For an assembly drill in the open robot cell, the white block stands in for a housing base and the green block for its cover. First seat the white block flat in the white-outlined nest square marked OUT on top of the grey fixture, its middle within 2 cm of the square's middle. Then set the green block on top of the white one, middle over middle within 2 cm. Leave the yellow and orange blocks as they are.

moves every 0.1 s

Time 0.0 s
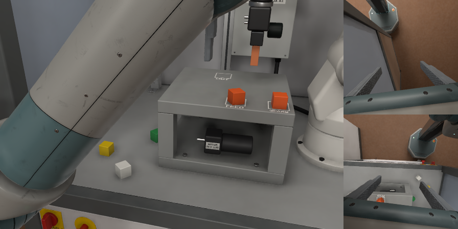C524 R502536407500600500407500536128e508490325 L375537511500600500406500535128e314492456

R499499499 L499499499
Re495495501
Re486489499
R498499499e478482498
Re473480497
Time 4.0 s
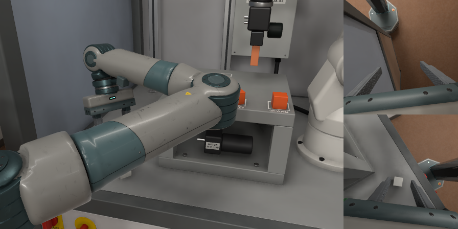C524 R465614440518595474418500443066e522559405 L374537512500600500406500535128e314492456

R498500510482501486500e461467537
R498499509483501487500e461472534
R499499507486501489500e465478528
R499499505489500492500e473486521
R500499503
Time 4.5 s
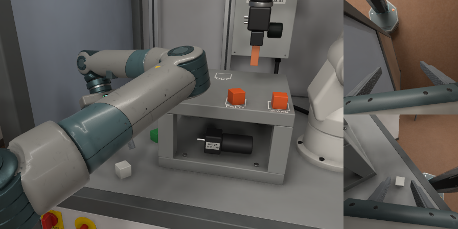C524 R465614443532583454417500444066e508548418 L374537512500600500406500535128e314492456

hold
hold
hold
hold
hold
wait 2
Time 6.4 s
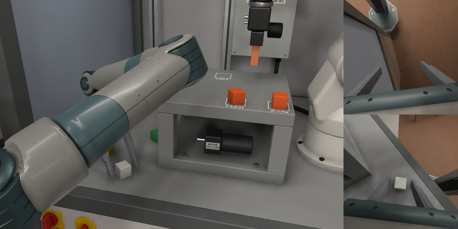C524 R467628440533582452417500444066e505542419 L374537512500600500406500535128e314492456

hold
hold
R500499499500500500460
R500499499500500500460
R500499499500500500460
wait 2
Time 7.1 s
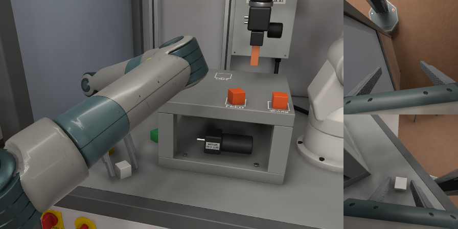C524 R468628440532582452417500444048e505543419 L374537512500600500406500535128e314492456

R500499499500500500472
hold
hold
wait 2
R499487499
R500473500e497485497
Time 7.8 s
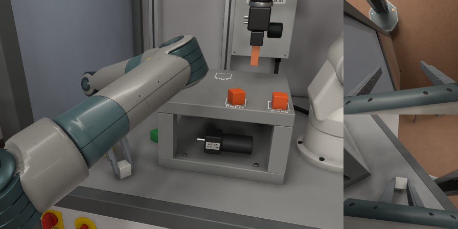C524 R467627440532582452417500444034e505542419 L374537512500600500406500535128e314492456

R500455504501497500500e490463493
R501442508500494500500e484452492
R503434515500487500500e475442491
R505432520500482499500e473446491
R508434526500478499500e470447490
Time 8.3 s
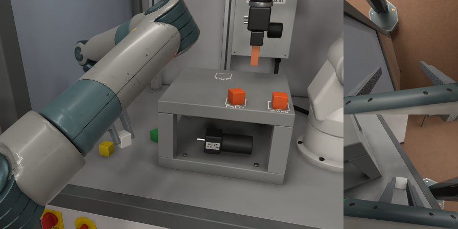C524 R469603445539582458426500432034e499523415 L374537511500600500406500535128e314492456

R512436531500477499500e472455490
R516439536500476500500e471457489
R521442539500476500500e477467490
R525446542501476499500e484478492
R530450544501476499500e492489495
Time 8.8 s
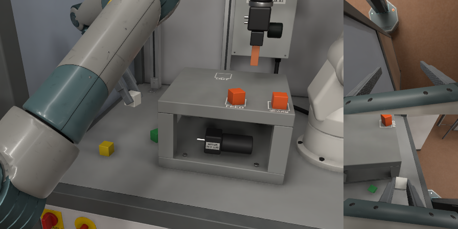C524 R476579461550582472453499412034e489507410 L374537512500600500406500535128e314492456

R536456546501476499500e498496498
R542462548500476499500e502500499
R547469548501475499500e506504500
R551475547501475499500e509507499
R554481545501475499500e514510498
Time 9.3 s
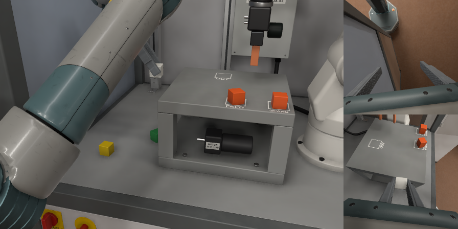C524 R494565481556582491485499401034e490506408 L374537512500600500406500535128e314492456

R557486543501476499500e517513498
R560491541501476499500
R562496539501476499500
R564500536501478499500
R564505533501481500500
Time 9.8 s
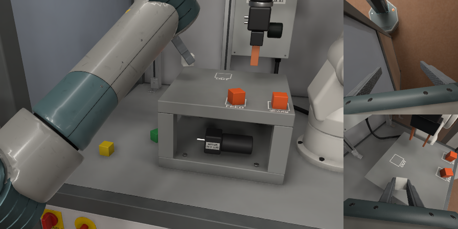C524 R519562497556582509517499401034e498512407 L374537512500600500406500535128e314492456

R565508529501488500500
R564512526
R558514521
R549515516
R536513511
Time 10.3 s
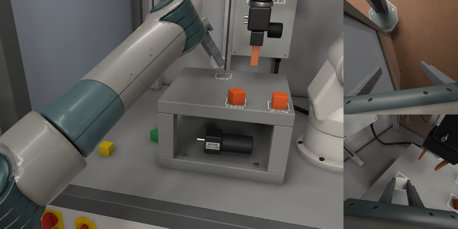C524 R543567506555582513525499403034e501522412 L375537512500600500406500535128e313492456

R524511506
R513507502
R505504500501500499500
hold
hold
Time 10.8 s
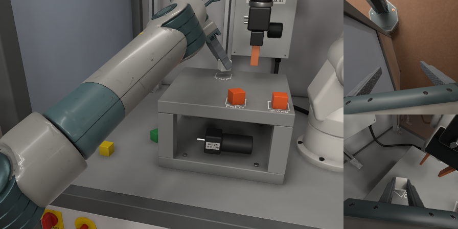C524 R548570508556582514525500403034e502526413 L374537511500600500406500535128e313492456

hold
R499499498
hold
R499500498
R499502498500499500500
R499504497
R499506497
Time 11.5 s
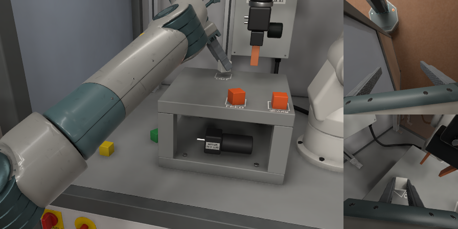C524 R548571508556582515526500403034e503526413 L374537512500600500406500535128e313492456

R498506497
R498506498
R498506498
R499506498
R499506498
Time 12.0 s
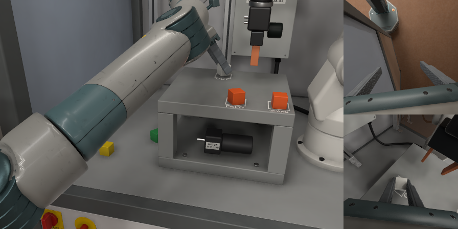C524 R547574507556582515526500403034e504527412 L374537512500600500406500535128e313492456

R499506498
R499506498e497503504
R499506498
R499499498
hold
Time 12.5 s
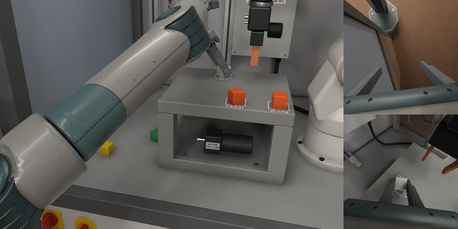C524 R547574507556582515526500403034e504527412 L374537511500600500406500535128e314492456

hold
hold
hold
hold
R500499498500500500532
hold
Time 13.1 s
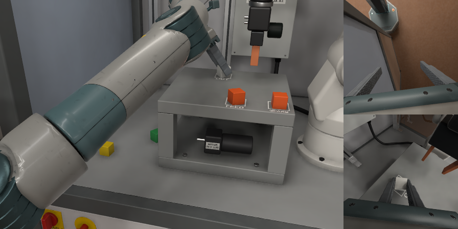C524 R547575507556582515526500403049e504527412 L374537512500600500406500535128e314492456

hold
hold
R496496498
R490491496
R479484493500502500500
R464479489500506500500
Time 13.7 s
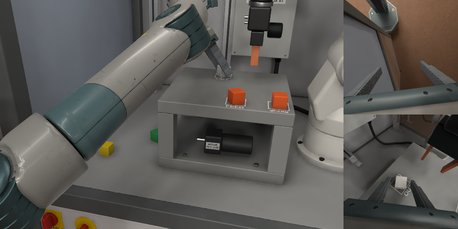C524 R545573507556582514525500403066e504525411 L375537512500600500406500535128e314492456

R451477486500511500500
R443479485500516500500
R439484485500520500500
R438491486500523500500
R437498488499524500500
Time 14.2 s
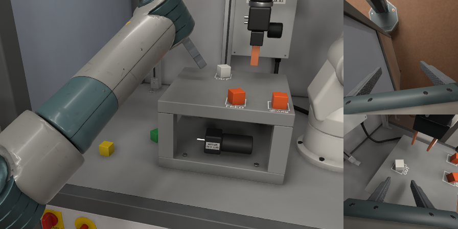C524 R523565502558582503504501400066e495519415 L374537511500600500406500535128e314492456

R438505490499525501500
R439514492499524501500e455511533
R442523494500524500500
R447532495500524500500
R454541496500524500500
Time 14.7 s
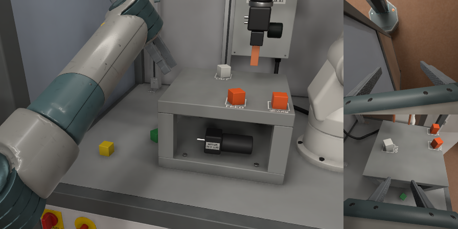C524 R501570500556582485473500404066e479522427 L374537512500600500406500535128e314492456

R463549497500524500500
R472555496500524500500
R480558495500524500500
R487560492500524501500e484546521
R493559490500522501500e489543518
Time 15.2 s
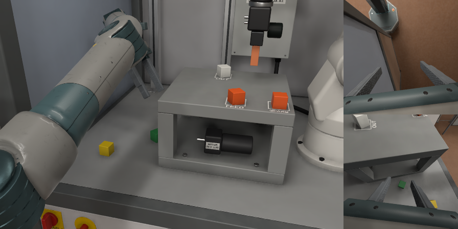C524 R487591499547582467442500418066e470539437 L374537512500600500406500535128e314492456

R499554489500520500500
R502547489500516500500
R503536490500510500500
R504525492
R502513494501502500500
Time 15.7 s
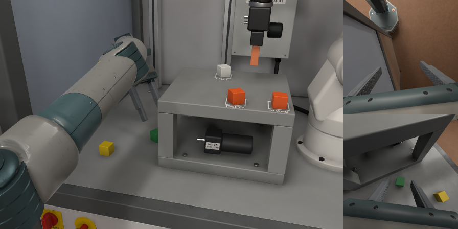C524 R487612496538582456424500435066e471550440 L374537512500600500406500535128e313492456

hold
R500501497
hold
hold
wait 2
R501499497
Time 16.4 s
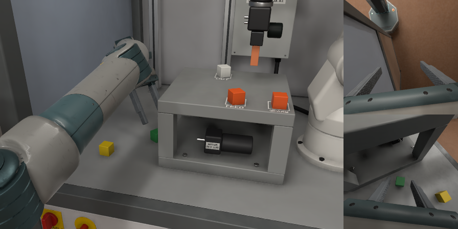C524 R487614495537582456424500435066e473551440 L374537512500600500406500535128e313492456

hold
R501498497
R501499497
hold
hold
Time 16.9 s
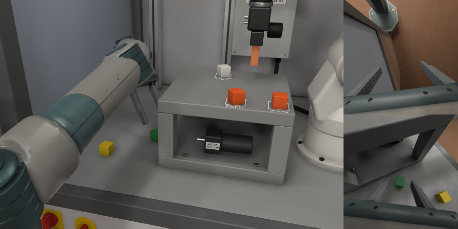C524 R487614495537582456424500435066e473551439 L374537512500600500406500535128e313492456

hold
R501504496
R502510495500501500500
R504520493
R505528491499502501500
R506530491
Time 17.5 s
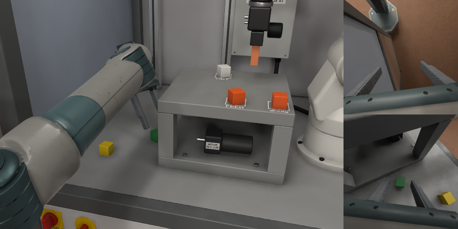C524 R488619494537582456423500436066e476553439 L374537512500600500406500535128e313492456

R506528491
R504520493e504511499
R503514494e501507500
R501507496
hold
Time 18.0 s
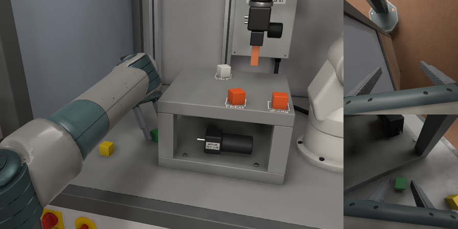C524 R490628491536582455423499437066e479557438 L374537512500600500406500535128e313492456

hold
R500499498501500500460
R500499498501500500460
R500499498501500500460
R500499498500500500484
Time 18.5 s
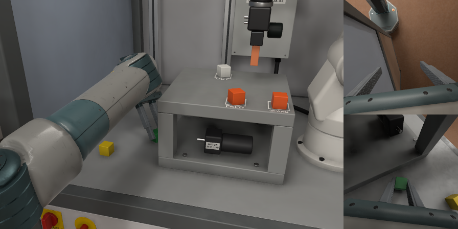C524 R490628491536582456423500437034e479557438 L374537512500600500406500535128e313492456

hold
hold
hold
hold
hold
R500488498
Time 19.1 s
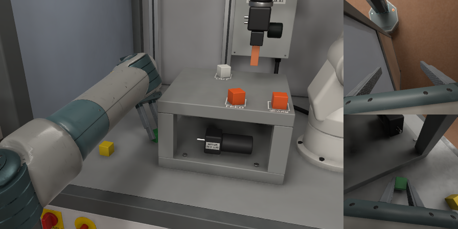C524 R490628491536582455423499437034e479557438 L374537512500600500406500535128e313492456

R499475499
R498457501500496500500
R496444503500492500500
R494435506500486500500e486464498
R493432509500482500500e483461497
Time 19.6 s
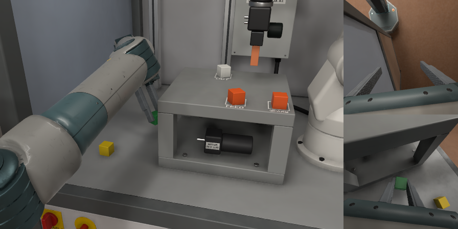C524 R489609493540582459429499429034e478547437 L374537512500600500406500535128e313492456

R494432512500479499500
R497432514500478499500
R502432515500477500500
R508433516500477500500
R517435516500477500500e487472492
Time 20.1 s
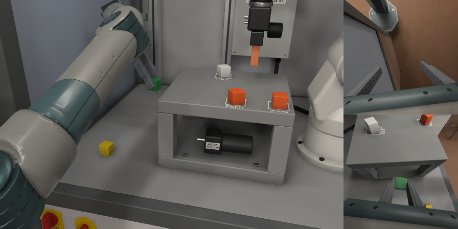C524 R489582500551582474455499411034e472532434 L374537512500600500406500535128e313492456

R527439516500477499500e490475492
R539446515500477499500e499478488
R549454513501477499500
R558463510501477500500
R563472507501477500500
